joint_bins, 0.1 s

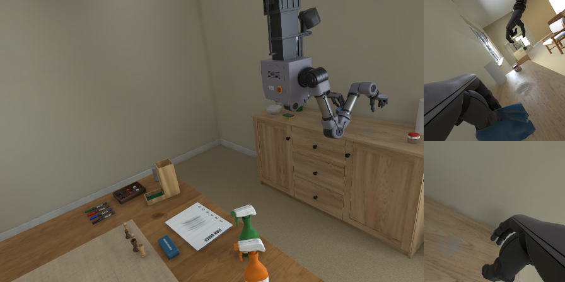R joints 8 10 131 12 -89 10, 490 -280 1087, 20 10 -98, 98 0 20, 49, tips 15 15 124, 23 79 125, 5 79 125, -11 40 67, -27 38 60. L joints 27 1 86 56 -81 -59, 598 98 994, 18 -40 -90, -37 82 -44, 0, tips 14 -36 125, 21 -51 126, 5 -49 125, -12 -43 56, -28 -40 51. Torso joints 552. Base. Camera -1097 -1411 1737, 32 86 -39, 90 -41 -16

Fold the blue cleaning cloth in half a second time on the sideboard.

128 128 128 128 128 128 131 128 128 128 128 128 128 128 128 128 128 128 128 128 128 128 128 128 128 128 128 128 0 128 128 128 128 128 128 128 128 128 128 128 128 128 128 128 128 128 128 128
